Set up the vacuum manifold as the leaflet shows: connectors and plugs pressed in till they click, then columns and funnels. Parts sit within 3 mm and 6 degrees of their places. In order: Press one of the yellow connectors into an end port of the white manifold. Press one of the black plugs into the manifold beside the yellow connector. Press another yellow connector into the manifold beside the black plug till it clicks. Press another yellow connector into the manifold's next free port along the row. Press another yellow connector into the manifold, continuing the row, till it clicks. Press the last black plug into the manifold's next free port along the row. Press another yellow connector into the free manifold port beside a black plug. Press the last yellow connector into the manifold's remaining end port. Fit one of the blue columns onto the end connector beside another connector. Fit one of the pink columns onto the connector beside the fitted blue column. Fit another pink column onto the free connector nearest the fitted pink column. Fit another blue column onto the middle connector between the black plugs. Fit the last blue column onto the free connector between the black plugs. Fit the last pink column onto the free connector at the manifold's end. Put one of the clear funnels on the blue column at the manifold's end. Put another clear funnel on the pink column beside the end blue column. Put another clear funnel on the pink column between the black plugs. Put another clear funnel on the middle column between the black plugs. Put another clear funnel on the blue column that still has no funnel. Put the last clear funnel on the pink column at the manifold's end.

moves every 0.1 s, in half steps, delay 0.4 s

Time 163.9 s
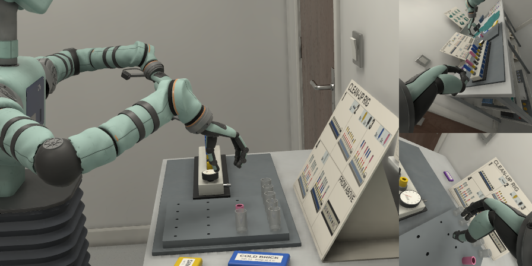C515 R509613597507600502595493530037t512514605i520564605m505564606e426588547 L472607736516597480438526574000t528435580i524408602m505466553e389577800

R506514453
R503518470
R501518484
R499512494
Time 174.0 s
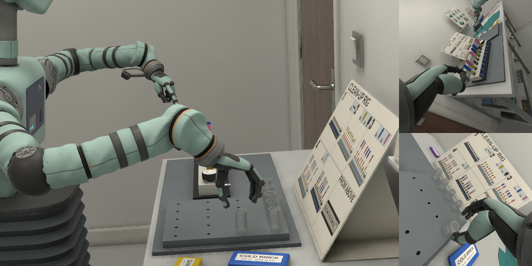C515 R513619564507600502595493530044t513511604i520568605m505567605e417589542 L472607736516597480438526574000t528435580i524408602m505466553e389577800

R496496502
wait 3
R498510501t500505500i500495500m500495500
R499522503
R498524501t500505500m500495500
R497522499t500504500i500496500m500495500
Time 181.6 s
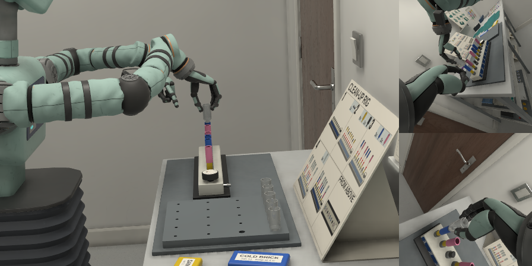C515 R500602702507600497595494530018t513522604i520553605m505552605e455573624 L472607737516597480438526574000t528435580i524408602m505466553e389576800

Rt500507498i499498499m500496498
Rt501508498
hold
Rt500506499i500498500m500497499
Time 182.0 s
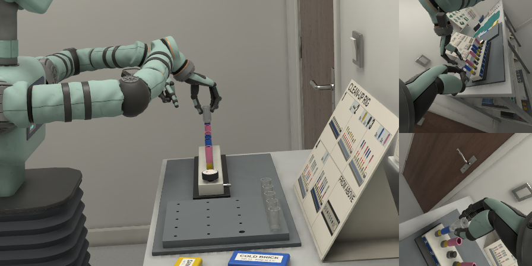C515 R500603702507600498595494530018t512521605i520553605m505552605e455574624 L472607737516597480438526574000t528435580i524408602m505466553e389576800

R497498499t500502500i500499500m500499500
R497496499t500499500i500501500m500501500
Rt500499500m500501500
Rt500498500i500502500m500502500
Rt500498500i500503500m500503500
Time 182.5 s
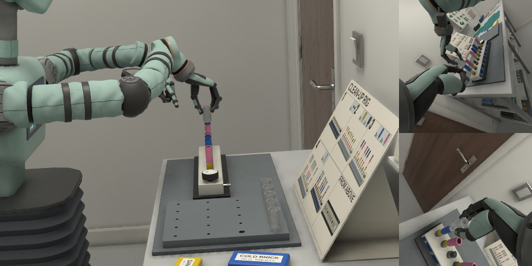C515 R500603702507600498595494530019t512521604i520553605m505552605e455574624 L472607737516597480438526574000t528435580i524408602m505466553e389577800

Rt500494500i500507500m500508500
Rt500491500i500512500m500513500
R498494496t501493500
R498482496
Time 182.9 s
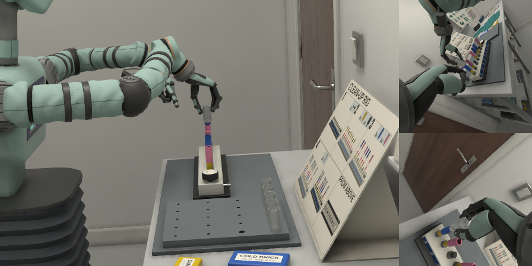C515 R500603702507600498595494530022t512520604i520555605m505554605e455574624 L472607737516597480438526574000t528435580i524408602m505466553e389577800

R497472495i500503500
R504464480
R511464459
R518482431
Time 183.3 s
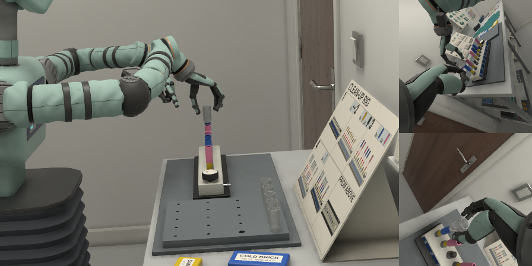C515 R500601702507600498595494530042t513512604i520566605m505567605e455573624 L472607737516597480438526574000t528435580i524408602m505466553e389576800

R526502412503500501500
R529514404
R527518405
R528518406
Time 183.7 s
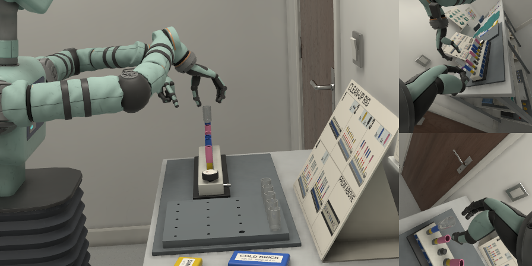C515 R502596696507600498595494530043t513511604i520567605m505567605e456571621 L472607737516597480438526574000t528435580i524408602m505466553e389576800

R529518408500500500500
R529518408
R528518406
R527518405
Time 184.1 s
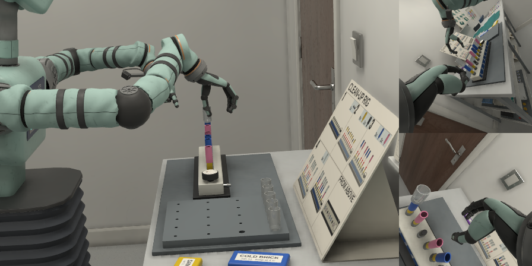C515 R508599675507600499595494530044t513511604i520567605m505567605e457576603 L472607737516597480438526574000t528435580i524408602m505466553e389577800

R527518405502500499500
R528518406
R529518408
R528518406
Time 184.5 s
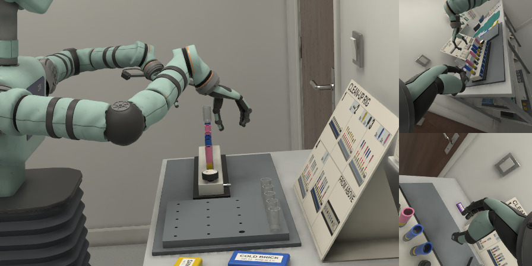C515 R516605652507600499595494530044t513511604i520567605m505567605e453582583 L472607737516597480438526574000t528435580i524408602m505466553e389577800

R526518407501500502500
R525516414
R524516422
R518518436502502499500
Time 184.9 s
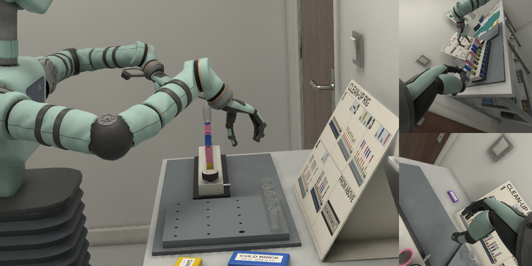C515 R522609634507600500595493530044t513511604i520567605m505567605e449584574 L472607737516597480438526574000t528435580i524408602m505466553e389577800

R512518452
R508520467
R503520483
R499514494
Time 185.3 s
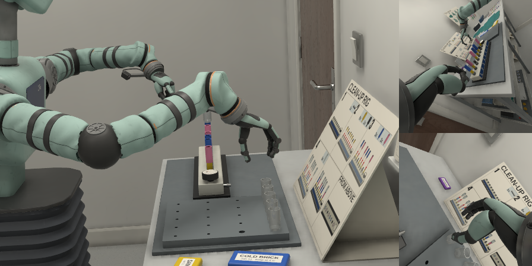C515 R528613615506600501595494530044t513511604i520567605m505567605e444586567 L472607737516597480438526574000t528435580i524408602m505466553e389577800

R499504498
R497500499
hold
hold
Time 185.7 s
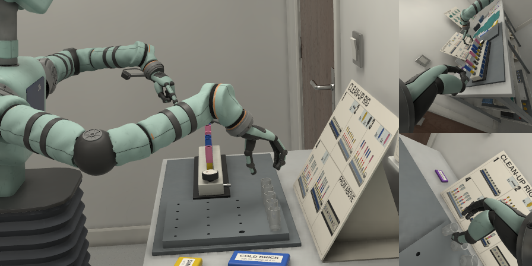C515 R530618609506600502595494530044t513511604i520567605m505567605e443589565 L472607737516597480438526574000t528435580i524408602m505466553e389577800

hold
hold
hold
R498496501
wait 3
R497510499t500506500i500495500m500496500
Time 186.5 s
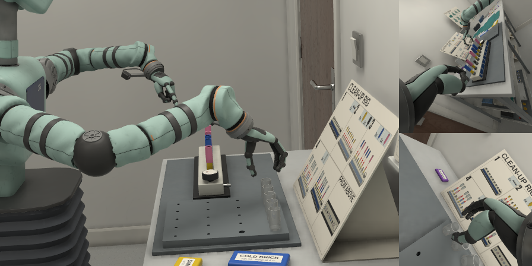C515 R530619609506600501595494530044t513511604i520567605m505567605e442589565 L472607737516597480438526574000t528435580i524408602m505466553e389577800

R497522499
R498524496m500496500
R496524497t500504500i500496500m500496500
R497520499t500504500i500496500m500496500
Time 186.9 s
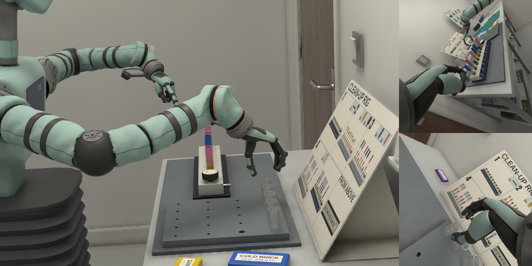C515 R530619610506600501595493530043t513511604i520567605m505567605e442589565 L472607737516597480438526574000t528435580i524408602m505466553e389577800

R497512499i500496500m500496500
R497506499t500504500i500496500m500496500
R497502499t500504500i500496500m500496500
R497500499t500504500i500496500m500496500
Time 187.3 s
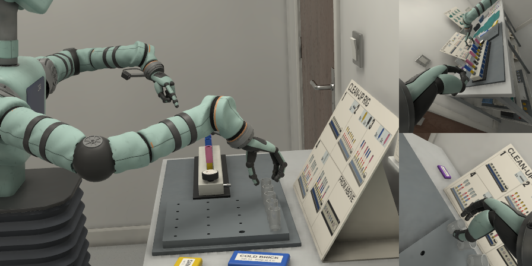C515 R530625609506600501595494530031t513518604i520561605m505561605e442593565 L472607737516597480438526574000t528435580i524408602m505466553e389577800

Rt500504500i500496500m500496500
R497494499t500504500i500496500m500496500
R497490499t500499500i500501500m500496500
R499480498t500502499i500499500m501500500
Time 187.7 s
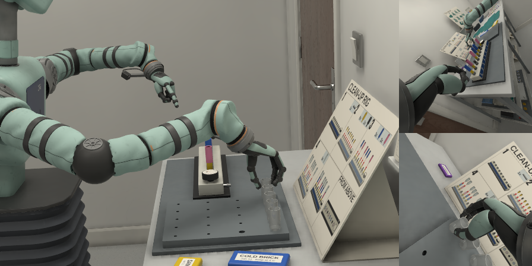C515 R530627609506600501595494530023t513521605i520557605m505557605e441593565 L472607737516597480438526574000t528435580i524408602m505466553e389577800

R496468502t500507498i499497499m500499499
R490456516t500509498
R485446534t500506499
R476452561m500498499
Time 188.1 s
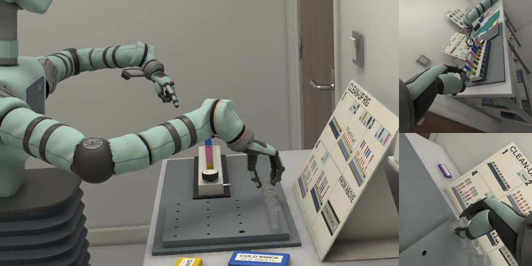C515 R530626609506600501595494530020t513522605i520555605m505554605e442593565 L472607737516597480438526574000t528435580i524408602m505466553e389577800

R467462583m500497499
R463466589t501506498
R463468589t501507498i500496499
R466466590t501508498
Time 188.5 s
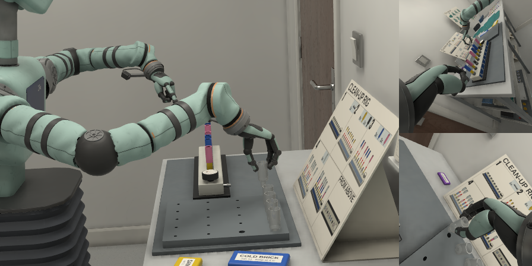C515 R528616615507600501595493530019t513524604i520555605m505555605e443589566 L472607736516597480438526574000t528435580i524408602m505466553e389577800

R465468588m500497499
R463468589
R463468589
R465468588
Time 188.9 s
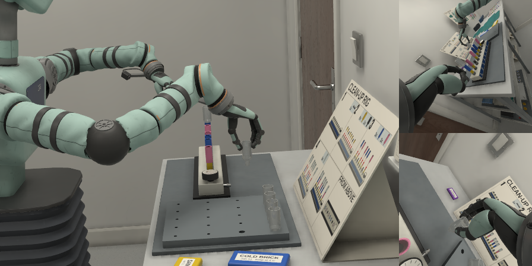C515 R521609635507600501595493529018t513524604i520555605m505555605e447586572 L472607737516597480438526574000t528435580i524408602m505466553e389577800

R464468586
R464468586502498499500
R463468589
R465470584
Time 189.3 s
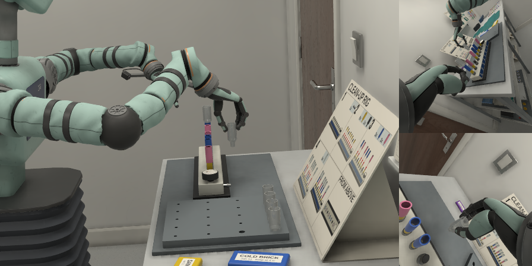C515 R513603656506600501595493529018t513524604i520555605m506555605e453582583 L472607737516597480438526574000t528435580i524408602m505466553e389577800

R468474576
R471480565
R476486552
R483492537
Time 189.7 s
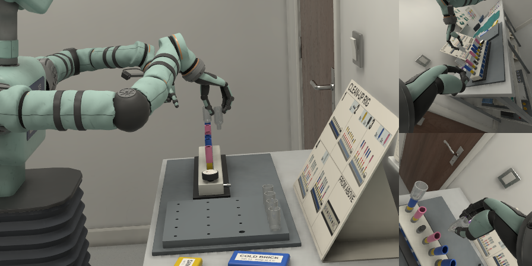C515 R505597676507600502595493530018t513524604i520555605m506555605e457576598 L472607737516597480438526574000t528435580i524408602m505466553e389577800

R488498526
R493502512
R495504503
hold
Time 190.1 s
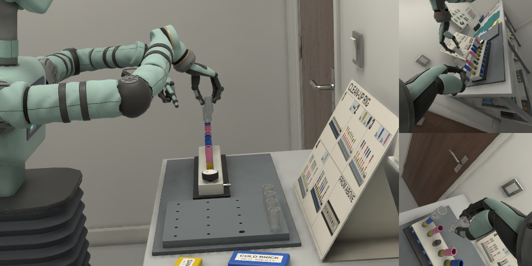C515 R500593690507600502595493530018t513524604i520555605m506555605e457572611 L472607737516597480438526574000t528435580i524408602m505466553e389576800

hold
hold
hold
hold
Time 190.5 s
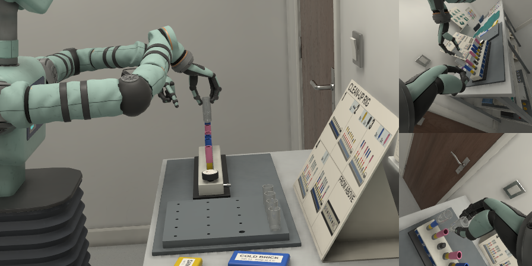C515 R499594693507600502595493530018t513524604i520555605m506555605e457571614 L472607737516597480438526574000t528435580i524408602m505466553e389576800

R498498496
hold
hold
R496496497
hold
Rt502507499
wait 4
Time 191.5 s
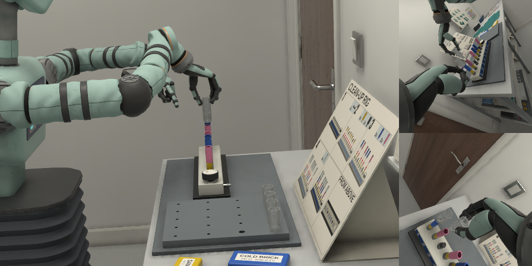C515 R499595693507600502595493530018t513524604i520555605m506555605e457572614 L472607737516597480438526574000t528435580i524408602m505466553e389577800

R496504497
R495512498
R495514498
R497512499
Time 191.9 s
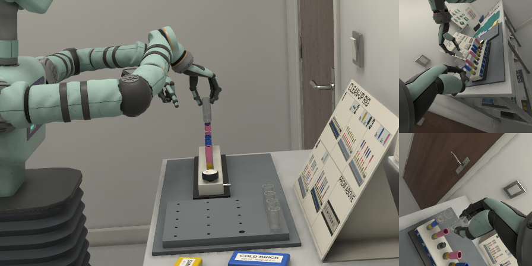C515 R499595693507600502595493530018t514524605i520555605m506554605e457572614 L472607737516597480438526574000t528435580i524408602m505466553e389577800

R497508499
R496508497
R498510496
R498514496
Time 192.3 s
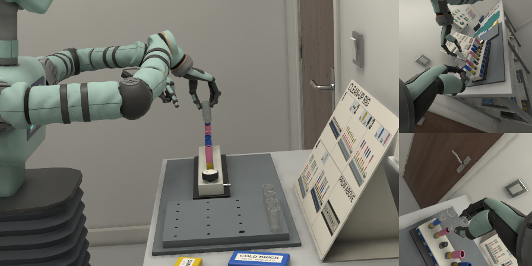C515 R499598693507600502595493530018t514524605i520555605m506554605e457573614 L472607737516597480438526574000t528435580i524408602m505466553e389577800

R498512496
R498508496
hold
hold
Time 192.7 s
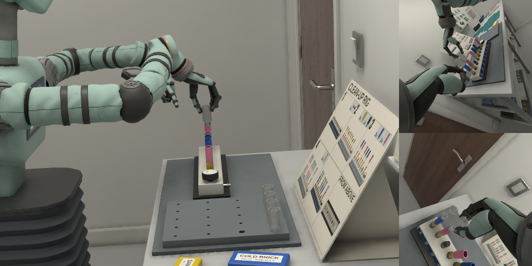C515 R499601693507600502595493530018t514524605i520555605m506554605e457575613 L472607737516597480438526574000t528435580i524408602m505466553e389577800

Rt500507498
hold
hold
R497498499
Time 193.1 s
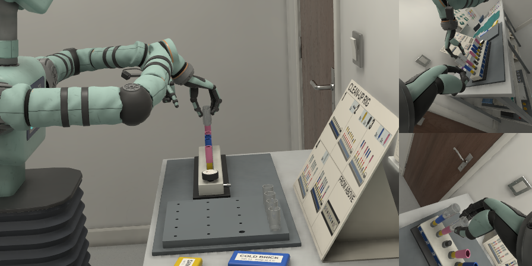C515 R499602693507600502595493530018t514524605i520555605m506554605e457577613 L472607737516597480438526574000t528435580i524408602m505466553e389577800

Rt500506498
Rt500502500i500499500m500499500
R496496497t500499500i500501500m500501500
Rt500499500i500502500m500502500
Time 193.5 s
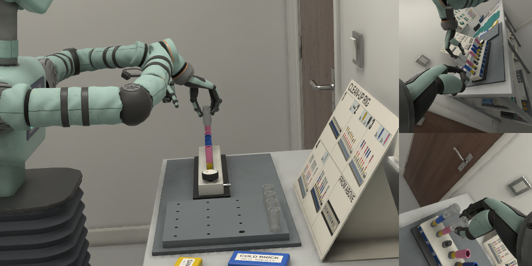C515 R499602693507600502595493530018t514524604i520555605m506554605e457577613 L472607737516597480438526574000t528435580i524408602m505466553e389577800

Rt500498500i500502500m500502500
Rt500498500i500503500m500503500
Rt500494500i500505500m500506500
Rt500490500i500510500m500511500
R498494496
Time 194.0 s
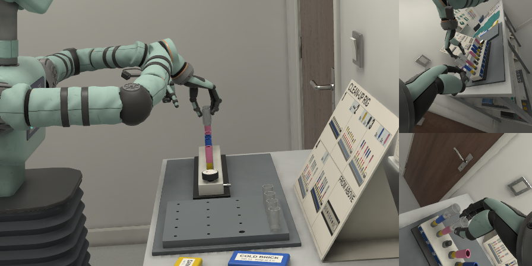C515 R499602693507600502595493530021t513522605i520556605m506556605e457576613 L472607737516597480438526574000t528435580i524408602m505466553e389577800

R498482496
R497472495
R503466479
R512464456
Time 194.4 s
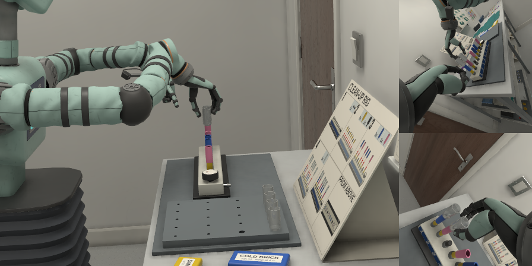C515 R499602693507600502595493530036t513515605i520564605m506564605e457576613 L472607737516597480438526574000t528435580i524408602m505466553e389577800

R520482430
R526504412
R529516404
R531518403
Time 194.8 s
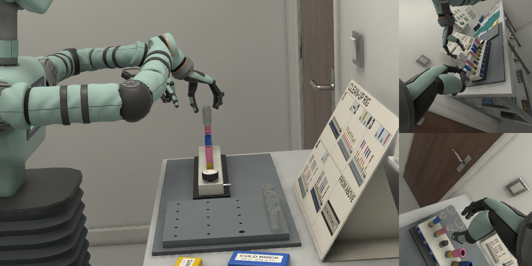C515 R499598691507600502595493530043t513512604i520567605m506568605e457574612 L472607737516597480438526574000t528435580i524408602m505466553e389577800

R530518406
R527518405
R529518404
R529518404
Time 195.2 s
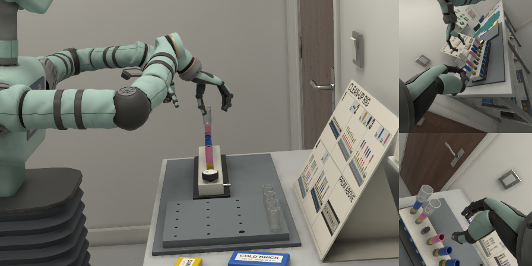C515 R505598673507600502595493530043t513512604i520567605m506568605e457576597 L472607737516597480438526574000t528435580i524408602m505466553e389577800

R529518404
R529518404
R529518404
R530516406
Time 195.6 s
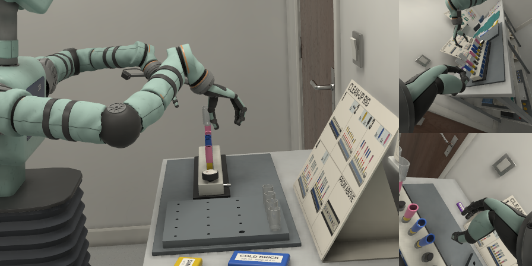C515 R512602652507600502595493530043t513512604i520567605m506568605e452581581 L472607737516597480438526574000t528435580i524408602m505466553e389577800

R529518404
R527518405
R526516412
R524516422
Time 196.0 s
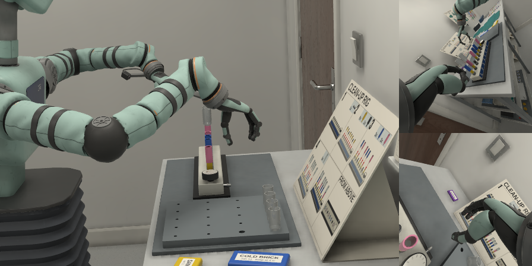C515 R520607628506600502595493530043t513512604i520567605m506568605e445585567 L472607737516597480438526574000t528435580i524408602m505466553e389577800

R520516435
R514518451
R507520468
R503520483
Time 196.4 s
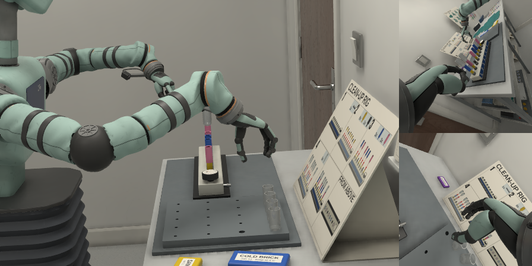C515 R526611610506600502595493530043t513512604i520567605m506568605e441586562 L472607737516597480438526574000t528435580i524408602m505466553e389577800

R501512493
R499506498
hold
hold
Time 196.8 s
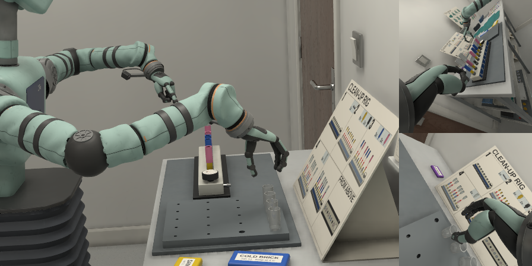C515 R530616599506600502595493530043t513512604i520567605m506568605e439588560 L472607737516597480438526574000t528435580i524408602m505466553e389577800

hold
hold
hold
R496496502
